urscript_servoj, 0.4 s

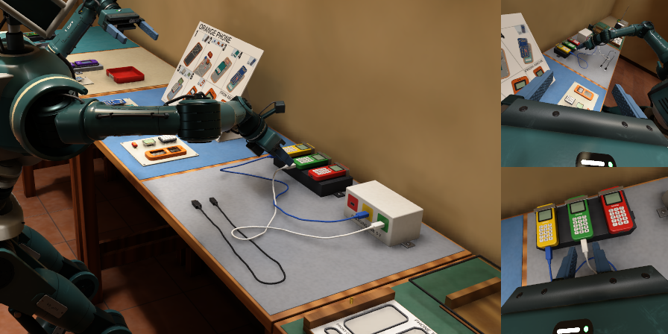R joints 102 47 -114 99 -127 51 70, 620 -246 72, 70 -2 -72, -1 -100 2, 30. L joints 42 55 1 108 -62 85 -24, 427 243 298, 28 -89 -37, -94 -33 8, 110. Torso joints 310. Base. Camera -308 -1578 782, 48 77 -41, 86 -51 3
servoj([1.7860, 0.8277, -1.9973, 1.7230, -2.2239, 0.8932, 1.2266]) # right
rq_move(186) # right
servoj([0.7268, 0.9652, 0.0232, 1.8834, -1.0896, 1.4775, -0.4168]) # left
rq_move(0) # left
set_torso([0.310])
set_base([0.000, 0.000, 0.0000])

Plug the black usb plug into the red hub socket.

servoj([1.8966, 1.0418, -2.0533, 1.8974, -2.0594, 0.7581, 0.8546]) # right
servoj([0.7315, 0.9656, 0.0216, 1.8821, -1.0889, 1.4785, -0.4146]) # left
set_torso([0.309])
set_base([0.000, 0.000, -0.0001])
